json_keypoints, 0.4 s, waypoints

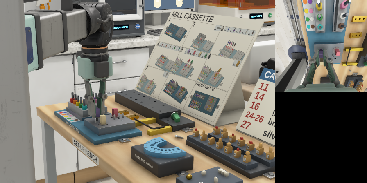R 465 -482 58, 0 0 -100, 0 -100 0, 11. Camera -529 -24 390, 84 -49 -25, -50 -86 -1
{"arm": {"points": [465.0, -482.2, 177.7, 465.0, -466.5, 57.7, 464.9, -497.4, 57.7]}}

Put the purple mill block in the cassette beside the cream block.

{"arm": {"points": [465.1, -482.0, 167.7, 464.9, -472.1, 47.7, 464.8, -492.1, 47.7]}}
